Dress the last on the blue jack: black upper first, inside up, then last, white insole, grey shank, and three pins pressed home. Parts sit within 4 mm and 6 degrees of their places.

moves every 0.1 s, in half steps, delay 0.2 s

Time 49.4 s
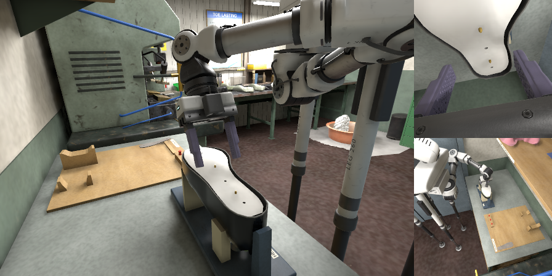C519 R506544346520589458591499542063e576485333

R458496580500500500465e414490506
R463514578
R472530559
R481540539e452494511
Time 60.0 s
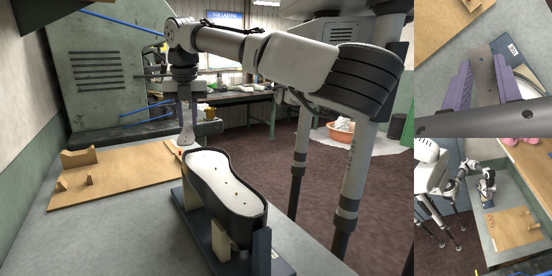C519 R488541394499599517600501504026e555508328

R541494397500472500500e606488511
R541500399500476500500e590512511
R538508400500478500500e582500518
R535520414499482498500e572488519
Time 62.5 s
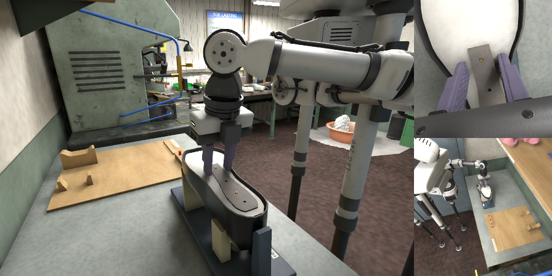C519 R505553351493599515591500541036e597513332

hold
R501476496
R503452497500502500491
R497438514500504500500e487460501
R488440540498506500500
R477460571496510499500
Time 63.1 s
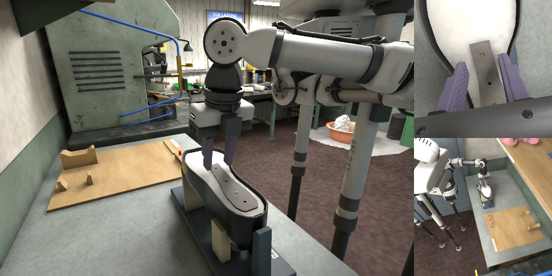C519 R506548351493599515591500541036e597511332

R468486591494512499500
R466504599494512499500e428468491
R466516599494514499500e421468494
R466524599495516497500e413472494
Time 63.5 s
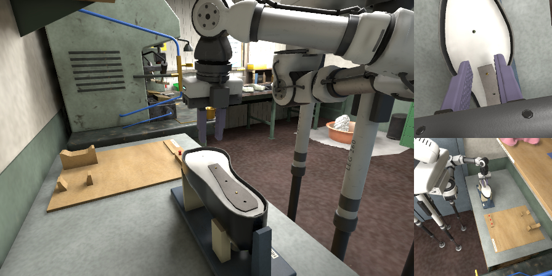C519 R501540364494599513594501535027e588502330

R467530597494516499500e403476500
R467536595494516499500e398480505
R468540593494516499500e392480511
R468544591494516499500e389484519
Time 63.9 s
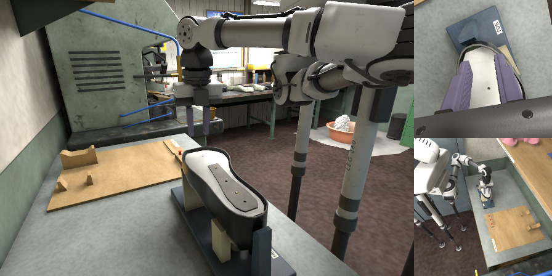C519 R494545386498600508597500524027e569496329

R468550589496514499500e387490526
R469556585496514501500
R473562578494514501500
R478566565496510501500
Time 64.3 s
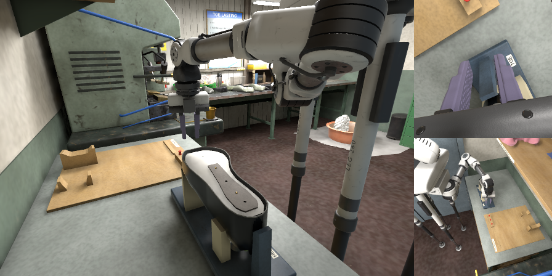C519 R487554405500600504599499513027e545492334

R483564547498508501500
R492556527
R497544512500502500500
R499526504
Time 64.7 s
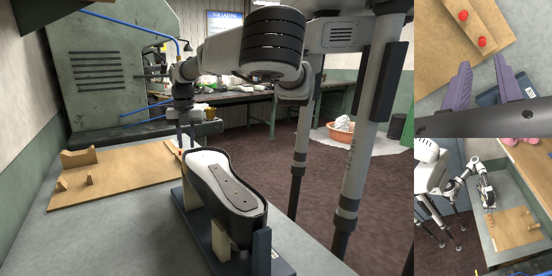C519 R482568419500600500600500504027e524495341

Re500494502
hold
hold
R503518497
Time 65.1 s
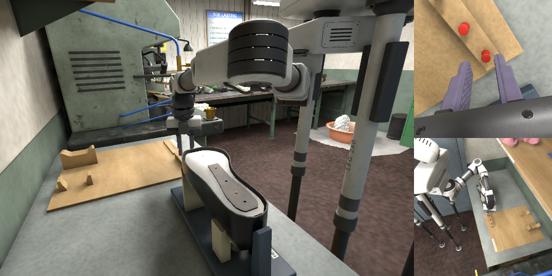C519 R482575421500600500600500504027e521497342

R505538495
R505542497
R502532500
R502518500
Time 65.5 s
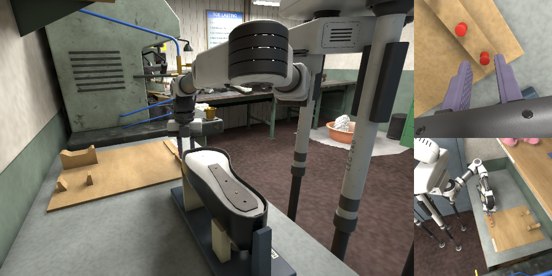C519 R482578420500600500600500504027e521499342

hold
hold
R500498500500500500473
hold
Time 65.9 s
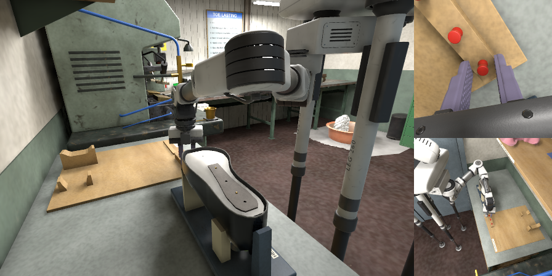C519 R483583420500600500600500504027e520501341

hold
hold
hold
hold
hold
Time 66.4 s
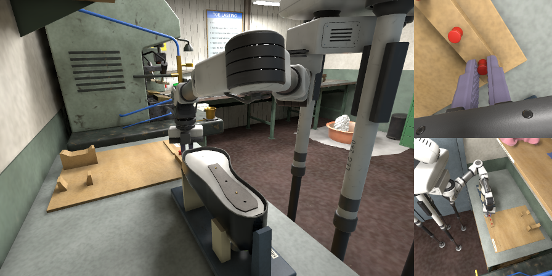C519 R483583420500600500600500504011e520501341

hold
R500484500
R500464500
R501450496
R502442490
R508432477e542464487
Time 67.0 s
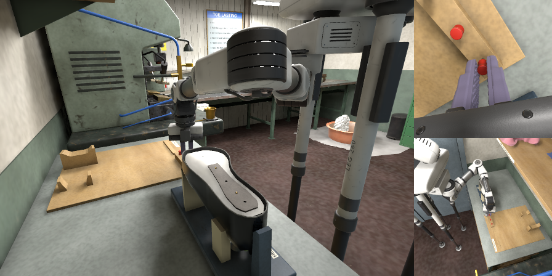C519 R483579420500600500600500504011e521500341

R513424462
R520422443
R523426431
R527434422
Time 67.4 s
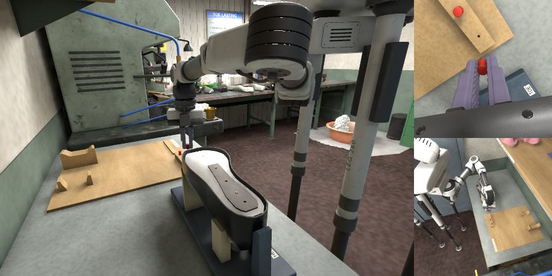C519 R484565415500600500600500504011e530493339

R528440418
R529446414
R530450410e595504488
R530456408e593506491
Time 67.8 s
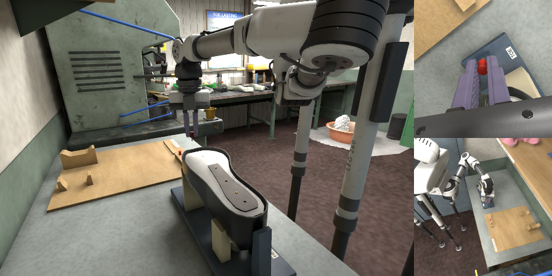C519 R490550399500600500600500504011e551491333

R532460407
R533466405
R533470403
R534478401e577500512
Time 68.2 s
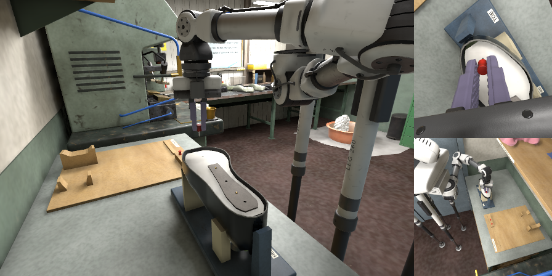C519 R496540380500600500600500503011e571493330

R534488401e579484521
R533502403e564504515
R530518410e550524508
R523540429
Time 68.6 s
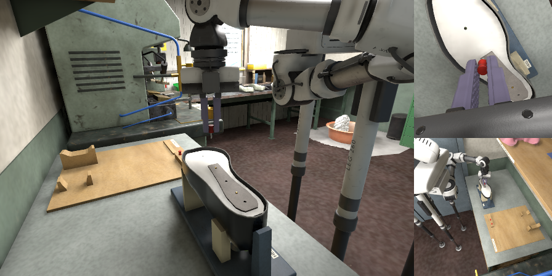C519 R504535359500600501600500503011e588494332

R515552454
R508550477
R502542492
R500524500
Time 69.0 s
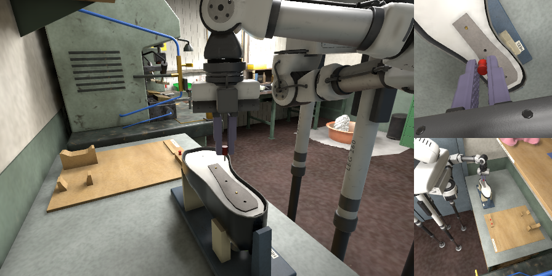C519 R509542344500600500600500503011e597501333

hold
hold
hold
R498504500
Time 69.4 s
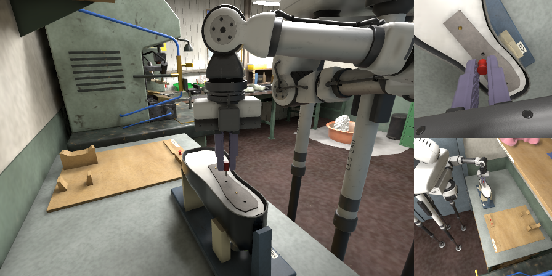C519 R509548343500600500600500503011e597505333

R498510500
R500512502
R500510500
R500508500
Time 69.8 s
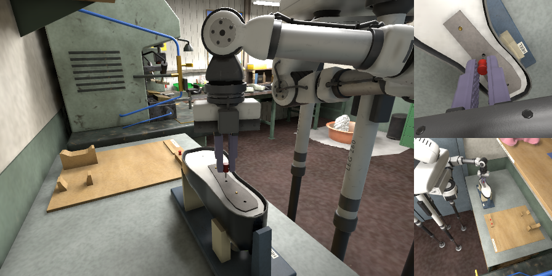C519 R509549343500600500600500503011e597505333

R500508500
R500510500
R500508500
R500504500
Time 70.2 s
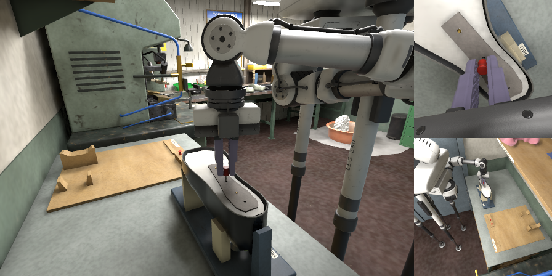C519 R509551343500600500600500503011e597506332

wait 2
R500502500
hold
R500502500
hold
